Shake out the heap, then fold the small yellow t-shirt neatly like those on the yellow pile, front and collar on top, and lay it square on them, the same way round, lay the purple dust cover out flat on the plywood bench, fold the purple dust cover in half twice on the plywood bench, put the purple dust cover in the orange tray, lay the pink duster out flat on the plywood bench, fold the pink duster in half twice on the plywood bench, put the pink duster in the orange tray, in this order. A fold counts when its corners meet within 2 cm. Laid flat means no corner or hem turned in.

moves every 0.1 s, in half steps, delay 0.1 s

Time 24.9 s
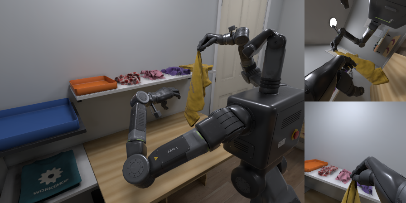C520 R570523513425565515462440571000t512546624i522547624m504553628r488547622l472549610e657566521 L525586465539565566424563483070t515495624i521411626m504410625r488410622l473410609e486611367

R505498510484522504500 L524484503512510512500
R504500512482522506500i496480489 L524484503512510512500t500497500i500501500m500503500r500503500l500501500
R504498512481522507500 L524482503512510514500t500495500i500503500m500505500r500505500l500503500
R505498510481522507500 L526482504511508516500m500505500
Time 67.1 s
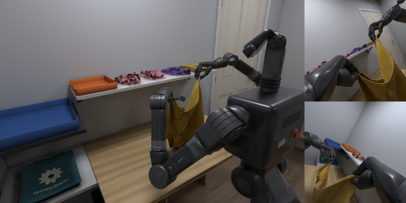C520 R569565508444582490417445510000t514536625i520549625m504549626r487547622l472549609e681581517 L524588476529571565496568427000t514453621i522442626m505446624r488449622l473447609e506640393

R504476498523486500500 L498504496500500493500t501533504i499480500m500474502r500472500l500476500
R504470498526482500500 L496504495500500493500t500529502i500480500
R504470498526482500500 L493504496500500493500t500515499m500491499l502489498
R503470495526482500500 L491502495500500493500t500506499e512508500
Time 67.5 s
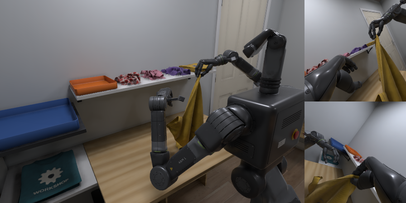C520 R569561508445583496417444494000t514536625i520549625m504549626r487547622l472549609e678580518 L523589476532569564499568427046t515483625i521423626m504421626r487420622l471421611e508641392

R503470495526482500500 L491502492499500490500i500499500e510508499
R503470495528482501500 L493502493499500490500
R503472495528484501500 L490504494501500491500
R503470495526484500500 L488502493500500493500
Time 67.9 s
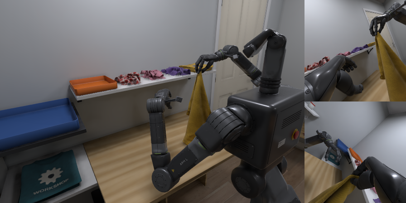C520 R570555508445583505419448473000t514536625i520549625m504549626r487547622l472549609e674577519 L522589475536568564504568426056t515489624i521418625m504418625r488418622l473416609e509643391

R503470495526482500500 L489502491500500493500
R503470495526482500500e485480502 L487500490500500493500
R503472495526482500500e483474501 L487500490499500490500
R503472495526482500500 L487500490499500490500
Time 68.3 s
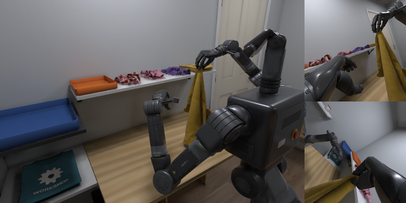C520 R570549507444582513423455454000t514536625i520549625m504549626r487547622l472549609e670573520 L519590474540566564507567427056t515489624i521418625m504418625r488418622l473415609e511643390

R503472495525482501500 L486500492497500489500
R503470495524480503500 L485498491497500486500
R503472495523478505500 L483498490496500484500
R501470494521476504500 L481500489496500484500
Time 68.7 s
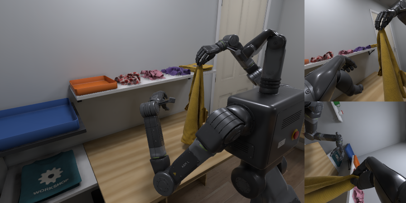C520 R570544507441578520431464437000t514536625i520549625m504549626r487547622l472549609e666569520 L516590472545563563513565425056t515489624i521418625m504418625r488418622l473415609e511644389

R501470494521476504500 L480500488496502484500
R501470494521476504500 L476500485494502482500
R501470494521478504500 L474500484494500482500
R502470492521478504500 L474500484494500482500
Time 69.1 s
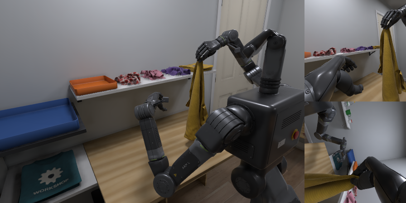C520 R570538506435573521444473422000t514536625i520549625m504549626r487547622l472549609e661567521 L512590469554559561520561423056t515489624i521418625m504418625r488418622l473415609e510644387

R501470491521476504500 L473500483494500482500
R500470493520476505500 L471498482494500482500
R500470493520476505500 L471498482496500484500
R501474494518480504500 L475498483496500484500
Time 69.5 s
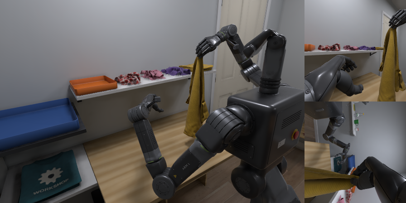C520 R570532505430568520459484410000t514536625i520549625m504549626r487547622l472549609e655563520 L506590466561554558528555421056t515489624i521418625m504418625r488418622l473415609e509643385

R502480492513484501500 L481500486496500488500
R503486495509490501500 L489498491497500493500
hold
hold
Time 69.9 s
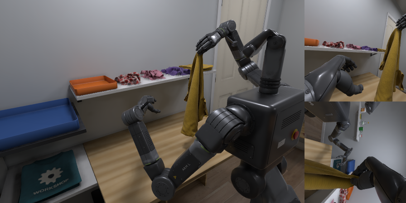C520 R569528503426565518470493405000t514536625i520549625m504549626r487547622l472549609e651560519 L502590463565550557532550420056t515489624i521418625m504418625r488418622l473415609e508643383

L503498499
hold
hold
hold
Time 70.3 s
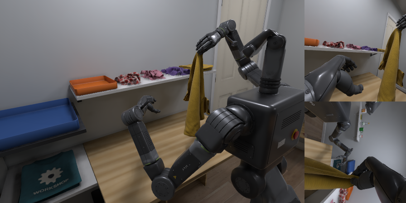C520 R569528504426565518470493405000t514536625i520549625m504549626r487547622l472549609e651559519 L502590463565550557532550419056t515489624i521418625m504418625r488418622l473415609e508642383

L504498500
hold
hold
hold
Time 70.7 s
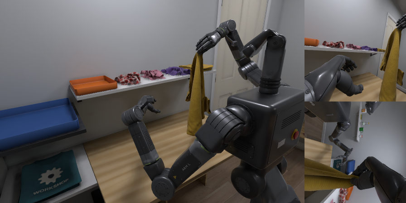C520 R569528504426565519470493405000t514536625i520549625m504549626r487547622l472549609e651559519 L502590463565550557532550419056t515489624i521418625m504418625r488418622l473415609e508643383

L503496499
R503498499
hold
hold
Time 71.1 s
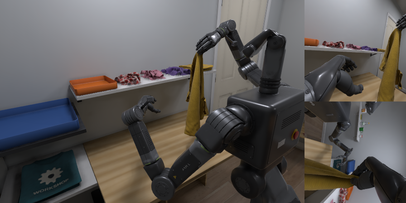C520 R569528504426565519470493405000t514536625i520549625m504549626r487547622l472549609e651559519 L502590463565550557532550419056t515489624i521418625m504418625r488418622l473415609e508642383

hold
hold
hold
hold
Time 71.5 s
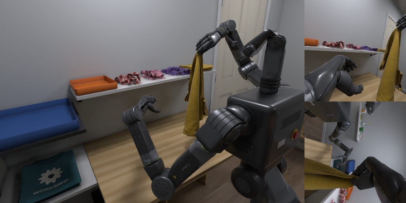C520 R569528504426565519470493405000t514536625i520549625m504549626r487547622l472549609e651559519 L502590463565550557532550419056t515489624i521418625m504418625r488418622l473415609e508642383

hold
hold
hold
hold
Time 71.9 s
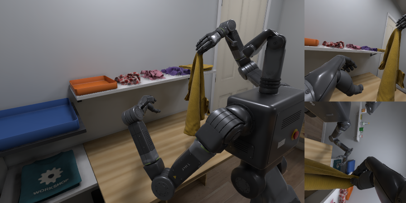C520 R569528504426565519470493405000t514536625i520549625m504549626r487547622l472549609e651560519 L502590463565550557532550419056t515489624i521418625m504418625r488418622l473415609e508642383

hold
hold
hold
hold
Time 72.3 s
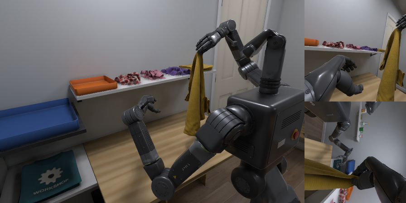C520 R569528504426565519470493405000t514536625i520549625m504549626r487547622l472549609e651559519 L502590463565550557532550419056t515489624i521418625m504418625r488418622l473415609e508642383

hold
hold
hold
hold
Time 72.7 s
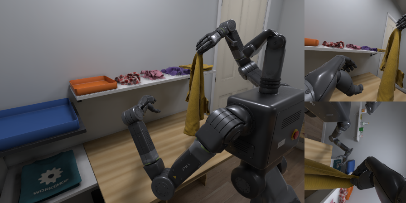C520 R569528504426565519470493405000t514536625i520549625m504549626r487547622l472549609e651559519 L502590463565550557532550419056t515489624i521418625m504418625r488418622l473415609e508642383

hold
hold
hold
hold
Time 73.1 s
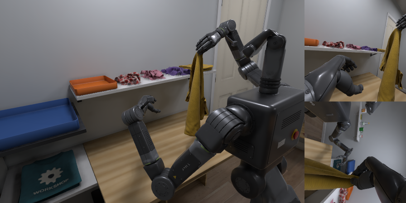C520 R569528504426565519470493405000t514536625i520549625m504549626r487547622l472549609e651559519 L502590463565550557532550419056t515489624i521418625m504418625r488418622l473415609e508642383

hold
hold
hold
hold
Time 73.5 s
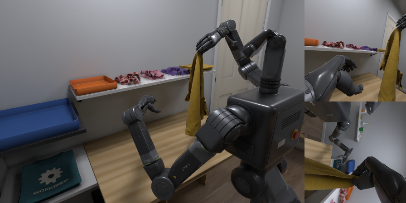C520 R569528504426565519470493405000t514536625i520549625m504549626r487547622l472549609e651559519 L502590463565550557532550419056t515489624i521418625m504418625r488418622l473415609e508642383

hold
hold
hold
hold
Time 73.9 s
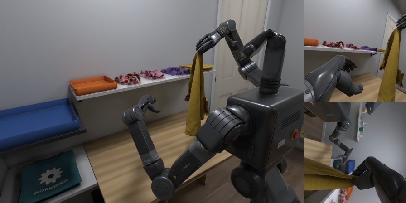C520 R569528504426565519470493405000t514536625i520549625m504549626r487547622l472549609e651559519 L502590463565550557532550419056t515489624i521418625m504418625r488418622l473415609e508642383

hold
hold
hold
hold
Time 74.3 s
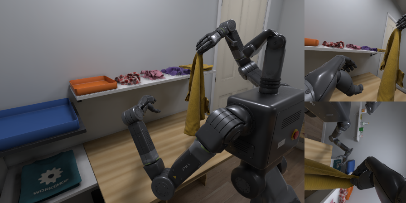C520 R569528504426565519470493405000t514536625i520549625m504549626r487547622l472549609e651559519 L502590463565550557532550419056t515489624i521418625m504418625r488418622l473415609e508642383

hold
hold
hold
hold
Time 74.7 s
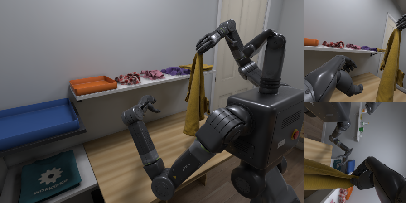C520 R569528504426565519470493405000t514536625i520549625m504549626r487547622l472549609e651559519 L502590463565550557532550419056t515489624i521418625m504418625r488418622l473415609e508642383

hold
hold
hold
hold
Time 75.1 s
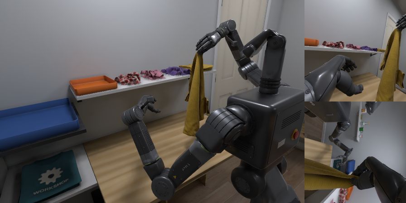C520 R569528504426565519470493405000t514536625i520549625m504549626r487547622l472549609e651559519 L502590463565550557532550419056t515489624i521418625m504418625r488418622l473415609e508642383

hold
hold
hold
hold
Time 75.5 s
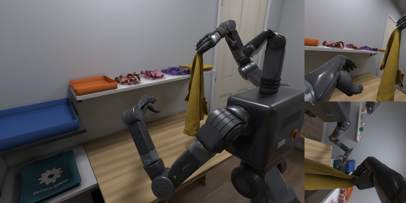C520 R569528504426565519470493405000t514536625i520549625m504549626r487547622l472549609e651559519 L502590463565550557532550419056t515489624i521418625m504418625r488418622l473415609e508642383

hold
hold
hold
hold
hold
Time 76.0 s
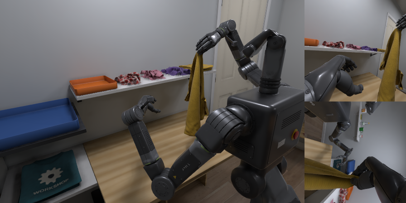C520 R569528504426565519470493405000t514536625i520549625m504549626r487547622l472549609e651559519 L502590463565550557532550419056t515489624i521418625m504418625r488418622l473415609e508642383

hold
hold
hold
hold
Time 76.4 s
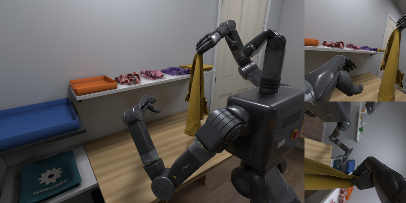C520 R569528504426565519470493405000t514536625i520549625m504549626r487547622l472549609e651559519 L502590463565550557532550419056t515489624i521418625m504418625r488418622l473415609e508642383

hold
hold
hold
hold
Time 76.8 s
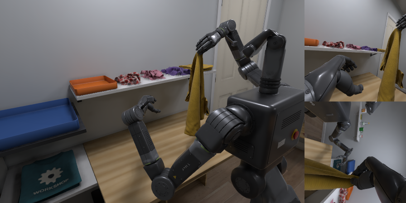C520 R569528504426565519470493405000t514536625i520549625m504549626r487547622l472549609e651559519 L502590463565550557532550419056t515489624i521418625m504418625r488418622l473415609e508642383

hold
hold
L503498502501500498500t500498500r500501500l500501500
L511502513499500495500t500494500i500505500m500504500r500505500l500506500e508504514
L519504530494500487500
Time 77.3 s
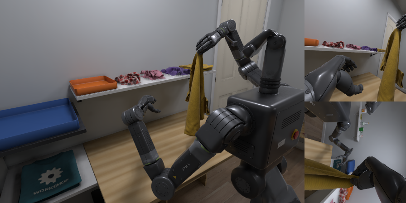C520 R569528504426565519470493405000t514536625i520549625m504549626r487547622l472549609e651559519 L502590464565549557532550420055t515488624i521418625m504418625r488418622l473416609e508643384

L532506548492500479500t500495500i500505500m500504500r500505500l500505500
L541510560491500473500t500496500i500505500m500504500r500505500l500505500
L545512565489500472500t500496500i500505500m500504500
L546512563489500472500m500504500
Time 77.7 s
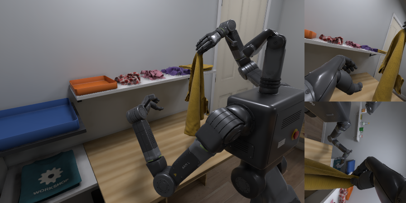C520 R569528504426565519470493405000t514536625i520549625m504549626r487547622l472549609e651559519 L508592472572543554538541417044t515482624i521424626m504423625r488424622l473423609e511644389

L548512560489500472500t500498500m500501500
L550510556489500472500t500491499i500505499m500502500e532514540
L551510555489500472500t500499500i500501500m500500501
L554510554490500475500t500493499i500504499m500502500
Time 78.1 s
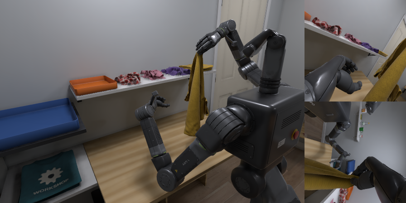C520 R569528504426565519470493405000t514536625i520549625m504549626r487547622l472549609e651559519 L518594485580532551545525414036t515478624i521428625m504426625r488427622l472425609e516646397

L555512552490502478500t500504500i500498500m500501500
L557510549492504479500t500503501
L559510550489504479500
L558510547491504480500e513500522
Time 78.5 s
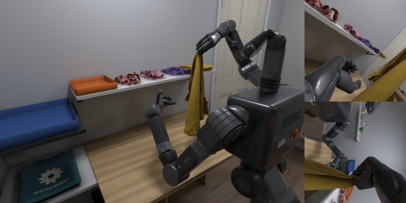C520 R569528504426565519470493405000t514536625i520549625m504549626r487547622l472549609e651559519 L529596496585521548546511412033t515477624i521429625m504428625r488427622l472425609e522648404

L548508536493504484500e501498510
L533506523495502490500e495496501
L518500509e497496501
L506500501498500499500
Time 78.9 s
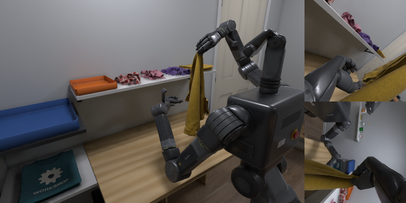C520 R570528504426565518470493405000t514536625i520549625m504549626r487547622l472549609e651559519 L539598504589514544544501410036t515479625i521428625m504428625r488427622l472425609e524648407

hold
hold
hold
hold
hold
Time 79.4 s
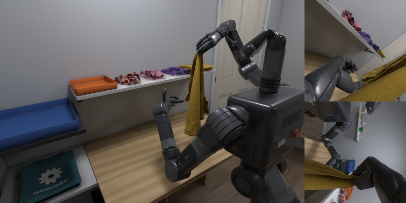C520 R570528504426565518470493405000t514536625i520549625m504549626r487547622l472549609e651559519 L540598505589514544544500410036t515479625i521428625m504428625r488427622l472425609e524648407

L498496496
hold
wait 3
L510500499
L519502500
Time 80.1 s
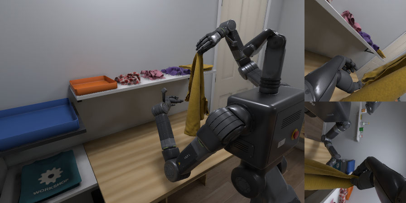C520 R570528504426565518470493405000t514536625i520549625m504549626r487547622l472549609e651559519 L539598505589514544544500410036t515479625i521428625m504428625r488427622l472425609e523647407

L528504503
L534504506e503504495
L536506510e493498493
L533506511e497500498
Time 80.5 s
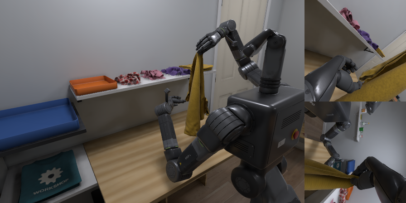C520 R570528504426565518470493405000t514536625i520549625m504549626r487547622l472549609e651559519 L544599506589514544544500410036t515479625i521428625m504428625r488427622l472425609e525648407

L532504513e507502507
L532502513e503500507
L526500511e493496503
L519500507e488494500
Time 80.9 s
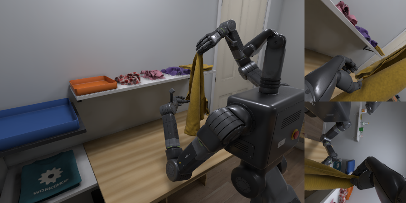C520 R570528504426565518470493405000t514536625i520549625m504549626r487547622l472549609e651559519 L551600509589514544544500410036t515479625i521428625m504428625r488427622l472425609e525648408

Le493496500
L503498499
hold
Lt500494499i500504500m500505500r500506500l500505500
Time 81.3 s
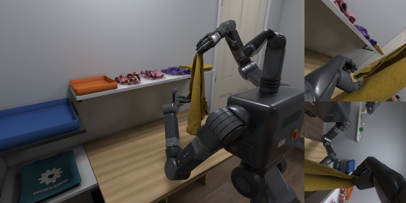C520 R570528504426565518470493405000t514536625i520549625m504549626r487547622l472549609e651559519 L553601510589514544544500410036t515479625i521428625m504428625r488427622l472425609e524647408

hold
Lm500505500r500506500l500505500
Lt500497500i500504500m500505500r500506500l500505500
Lt500498500m500505500r500506500l500505500
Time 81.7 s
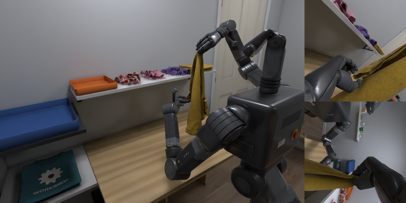C520 R570528504426565518470493405000t514536625i520549625m504549626r487547622l472549609e651559519 L553601510589514544544500410026t515473624i521432625m504433625r488432622l472430609e524647408

Lt500497500i500504500m500505500r500506500l500505500
Lt500497500i500504500m500505500r500506500l500505500
Lt500497500m500505500r500506500l500505500
Lt500497500i500504500m500505500r500506500l500505500
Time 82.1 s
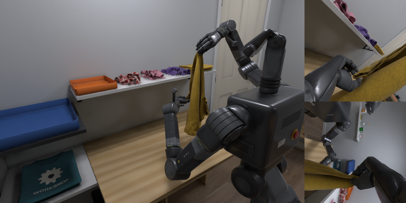C520 R570528504426565518470493405000t514536625i520549625m504549626r487547622l472549609e651559519 L553601510589514544544500410018t515471624i521436625m504439625r488440622l472436609e524647408

Lt500497500i500504500m500505500r500506500l500505500
Lt500496500i500504500m500505500r500506499l500505500
Lt500496500i500504500m500505500r500506499l500505500
Lt500496500i500504500m500505500r500506500l500505500
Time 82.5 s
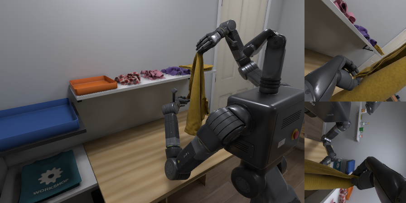C520 R570528504426565518470493405000t514536625i520549625m504549626r487547622l472549609e651559519 L553601510589514544544500410009t515467624i521441625m504445625r488447622l472442609e524647408

Lt500496500i500504500m500505500l501505500
Lt500496500i500504500m500505500l501505500
Lt499496500i500505500m500504500l500504500
Lt499495500i500505500
